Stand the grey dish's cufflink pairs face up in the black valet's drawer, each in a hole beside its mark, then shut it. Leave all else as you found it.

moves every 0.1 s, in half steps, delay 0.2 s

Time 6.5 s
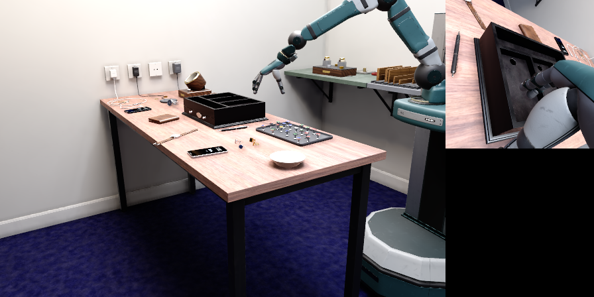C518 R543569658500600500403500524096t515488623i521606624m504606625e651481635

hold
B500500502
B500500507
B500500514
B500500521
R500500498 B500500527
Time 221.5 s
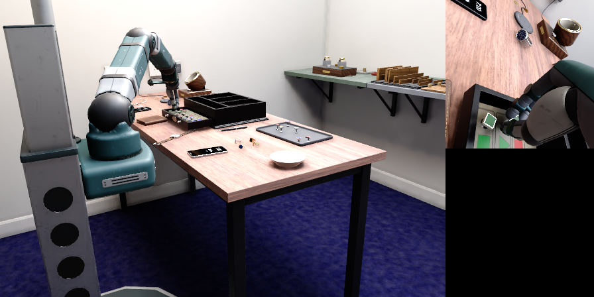C518 R438588688509599508499492600004t515535625i521552625m504556626e429511571

R500504500
R498508498
R498508498
R500506498
R500506500
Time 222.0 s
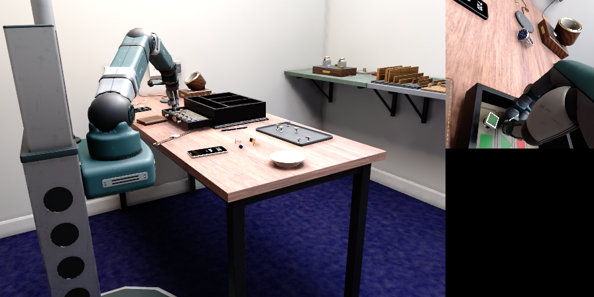C518 R437589688509599508499492600004t515535625i521552625m504556626e429511571

hold
hold
Rt501506498
Rt501507498i500496499
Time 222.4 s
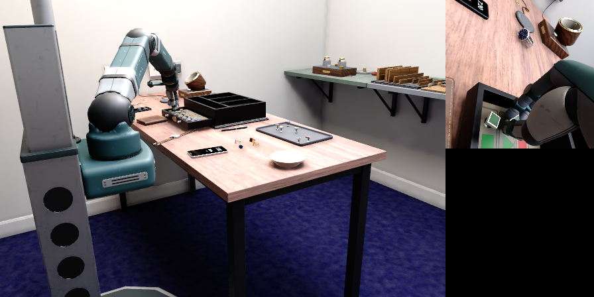C518 R437589688509599508499492600004t515535625i521552625m504556625e429512572

R500502502
R500500502
R498500500
hold
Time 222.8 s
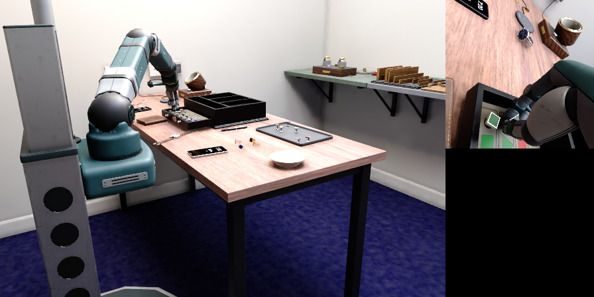C518 R437589688509599508499492600003t515535625i522551626m504556625e429512572

R498500498
R499502496t501505499i499498499
R501502496
R504502497
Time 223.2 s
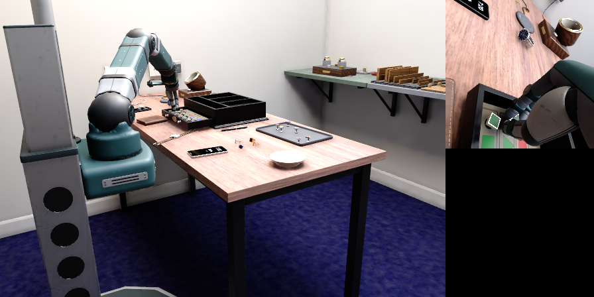C518 R437589688509599508499492600003t515536625i522551626m504556625e429512572

R506500499t500505498
hold
R502500502
R501500504
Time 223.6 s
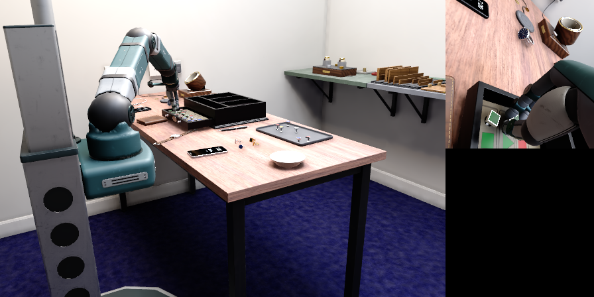C518 R438589688509599508499492600004t516535625i521552626m504556625e429511571

R499500504
R496500503
R498502500
R500502498
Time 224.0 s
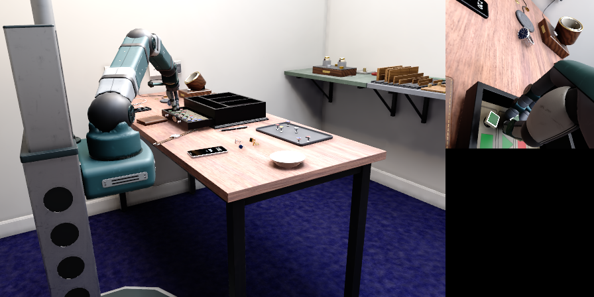C518 R438589688509599508499492600004t515535624i521552626m504556625e429512572

hold
hold
hold
R500504498
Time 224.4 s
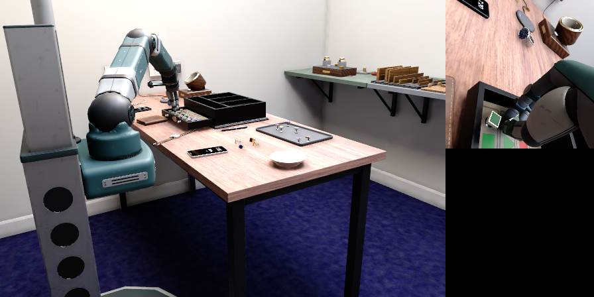C518 R437590688509599508499492600004t515535624i521552626m504556625e429512572

R500508498t500504499m500498499
Rt500501500i500499500m500499500
R500502500t500499500i500501500m500501500
Rt500497500i500503500m500503500
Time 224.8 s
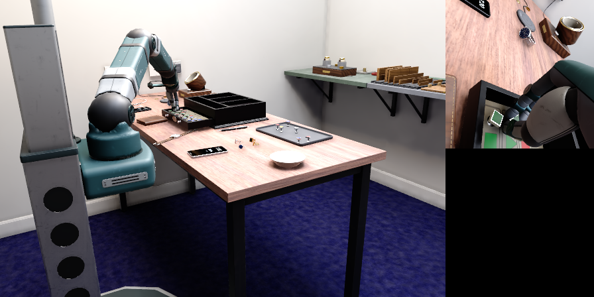C518 R437591688509599508499492600004t515535624i521552626m504556625e429512572

Rt500496500i500505500m500504500
Rt500496500i500504500
Rm500502500
Rt500497500
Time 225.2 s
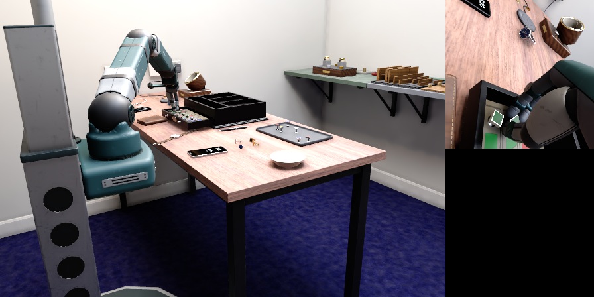C518 R437591688509599508499492600010t515533624i521556626m504559626e429512572

R502496498t500493500i500508500m500505500
R503476495t500492500i500509500m500506500
R509456486t500496500
R527464454500504498500t500501500
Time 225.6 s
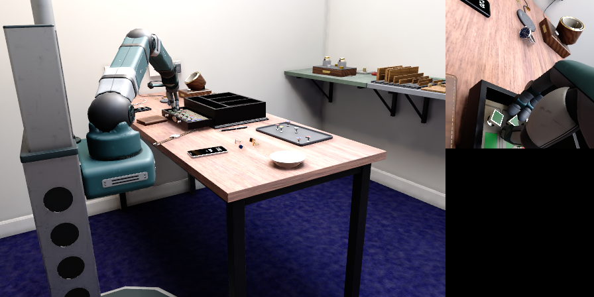C518 R438590688509599508499492600019t515527624i521561626m504563626e429512572

R545484421500506498500
R552498405500508498500
R555500403498508498500t500501500
R555500403498510498500t500501500
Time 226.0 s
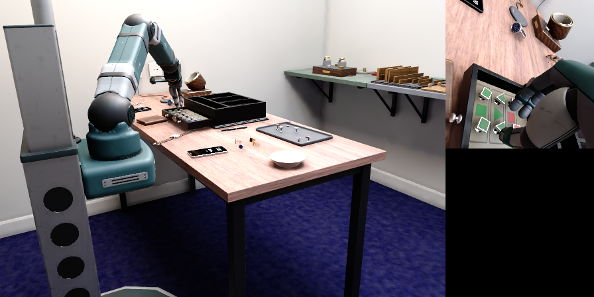C518 R444584676510599508502492600025t515526624i521566626m504566626e430501564

R557500402498510498500
R557500402498510498500
R558502404498512498500
R558502404496512499500
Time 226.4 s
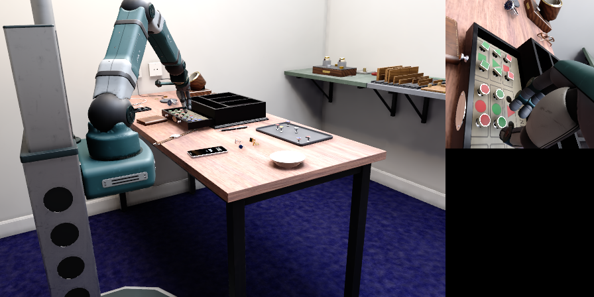C518 R455585655512599507509492599024t515527624i521566626m504566626e433488552

R560500404496512499500
R567500409498514498500
R577500419498516498500
R591500438496518499500
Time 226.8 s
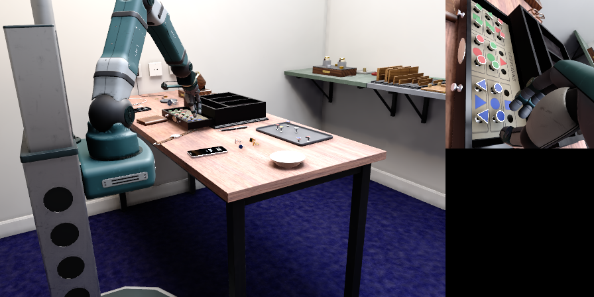C518 R467585635514599504518493598024t515528624i521566626m504566626e436480540

R603500456498520498500
R614500476498518498500
R616500490498518498500
R618500496498516498500
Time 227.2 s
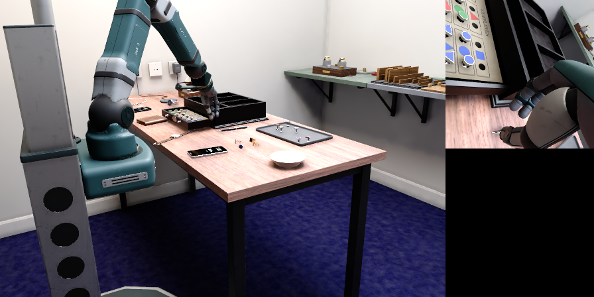C518 R486585623515599501531494595024t515528624i521566626m504566626e440477533

R616500496498516498500
R616500496500514498500
R614500497499514496500
R614500497498512498500
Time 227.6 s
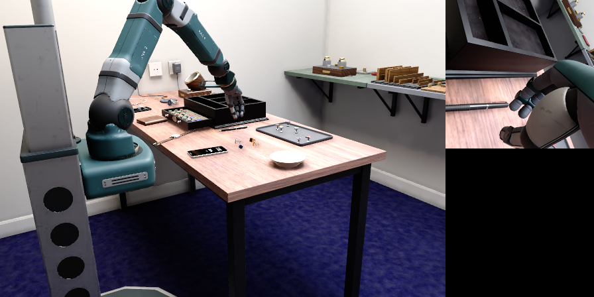C518 R511585622515599497543496590024t515528624i521566626m504566626e450482537

R614502497498512498500
R610506498500512498500
R599510496500510498500
R567522496500506498500
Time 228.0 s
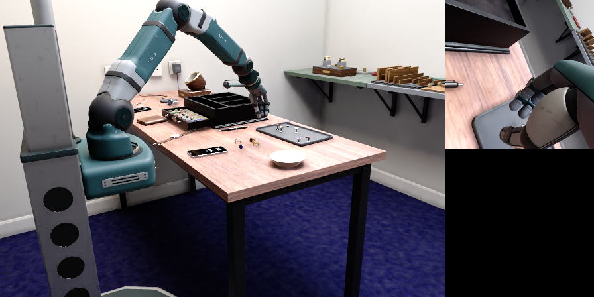C518 R535585621516599494551497586024t515528624i521566626m504566626e461490540

R532530497
R510522500
R504510499
hold
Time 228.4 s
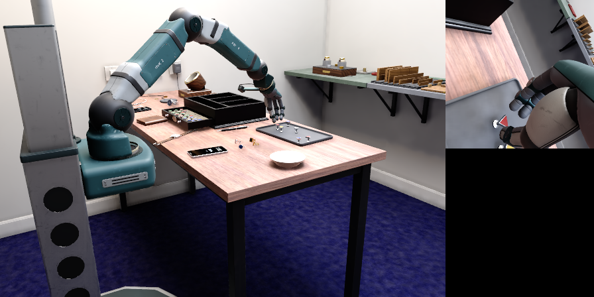C518 R546590621516598493554497584024t515528624i521566626m504566626e469498543

hold
hold
R501510504
R503522505
R503526504
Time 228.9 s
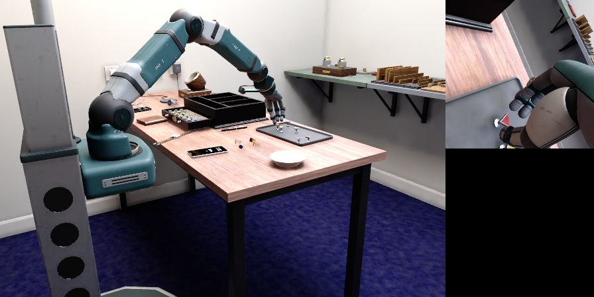C518 R547591621517598493554497584024t515528624i521566626m504566626e469499543

R500520500
R500510500
hold
hold
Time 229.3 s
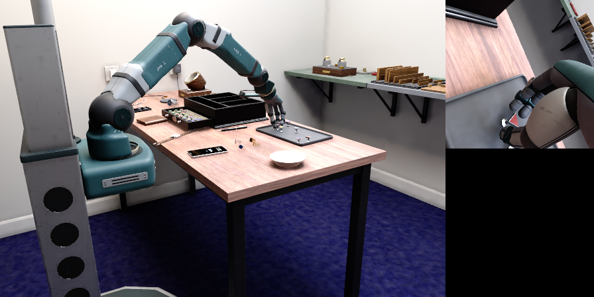C518 R547595622517598493554497584024t515528624i521566626m504566626e471502545

Rt500504500i500494499m500494499
hold
Rt500504500i500494500m500494500
Rt500504500i500496500m500496500
Rt500504500i500496500m500495500
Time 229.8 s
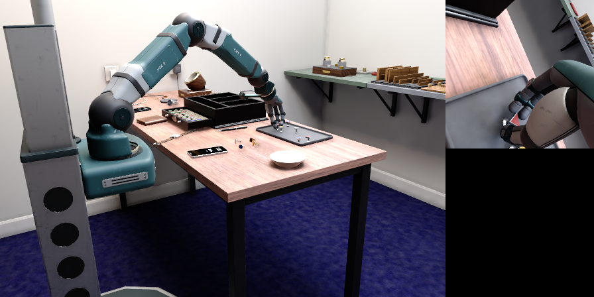C518 R547596622517598493554497584017t515530624i521562625m504562625e471502545

Rt500504500i500495500m500495500
Rt500504500i500496500m500495500
Rt500499500i500495500m500499500
Rt500501500i500497500m500499500
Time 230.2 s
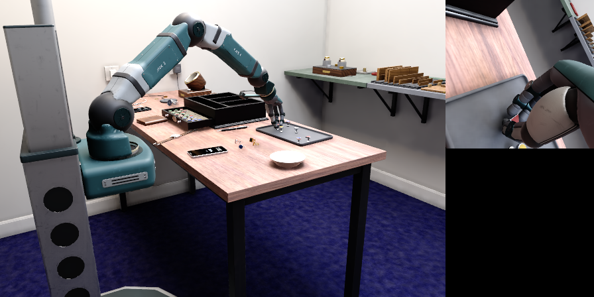C518 R547596622517598493554497584008t515534624i521557625m504557625e471502545

Rt500503499i500499499m500499499
Rt500504499
Rt500505499i500499499m500498499
hold
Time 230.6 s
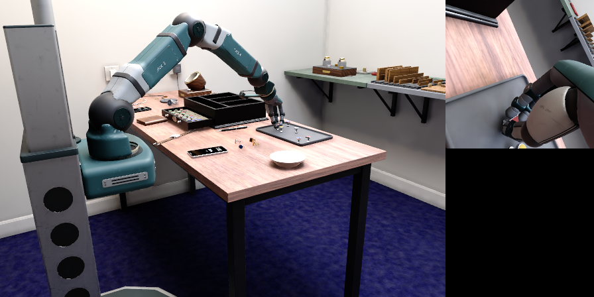C518 R547596622517598493554497584006t515534625i521554626m504556626e471502545

hold
R500472500t500504499i499497499m500497499
R496444499t500505499
R471432500500496500500
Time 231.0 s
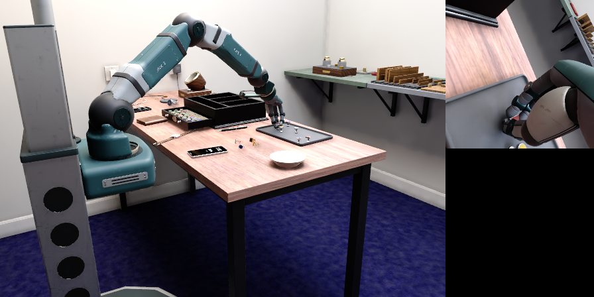C518 R547596622517598493554497584004t516536624i522554625m504556625e471502545

R445442499500494500500
R418464499500490500500
R400486498500488500500
R390500500500486500500
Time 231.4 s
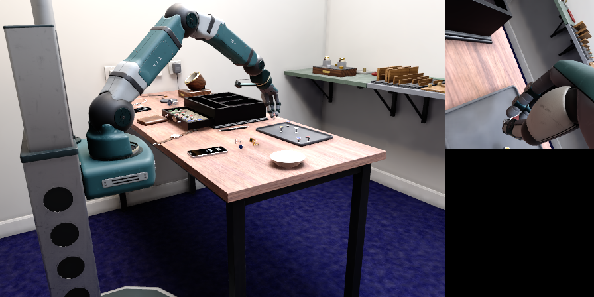C518 R541584622517598494552497585004t516536625i521554625m504555625e465494542

R388502501498484502500
R388500501498484502500t499506498i500496499m501497499
R388500503500484502500t499507498m501496499
R388500503500482500500
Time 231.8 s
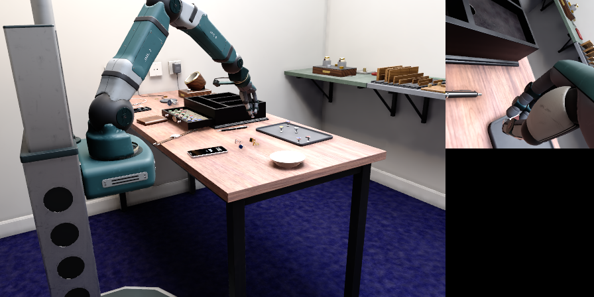C518 R519582622518598495543496590004t516536625i521554625m504555625e454485537

R388500503500482500500
R387500505498482502500t500507498m500496498
R388500513498480502500
R395500534500478500500
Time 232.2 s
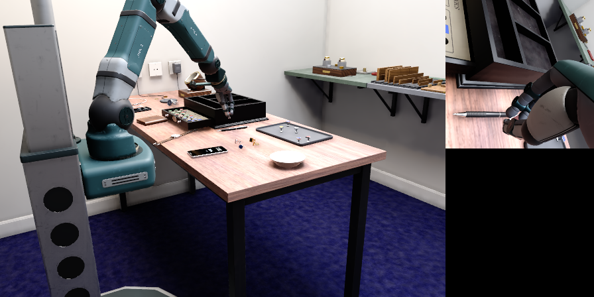C518 R496582622519598498531496595003t515536625i521554625m504555626e444478534

R405500556500478500500
R423500579500482502500
R436500593500484502500
R445500599500486502500
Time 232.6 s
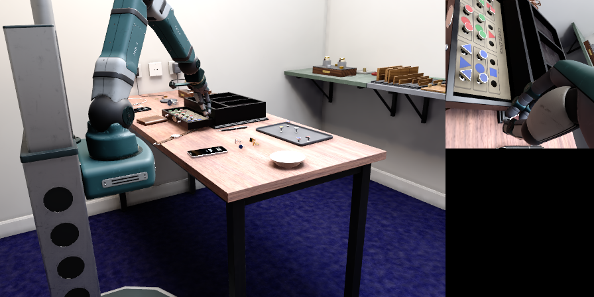C518 R474582628519598500516497599003t515536625i521554625m504555626e437477534

R449500600500486500500
R451500600500486500500
R453502600500488500500
R458506594502490500500
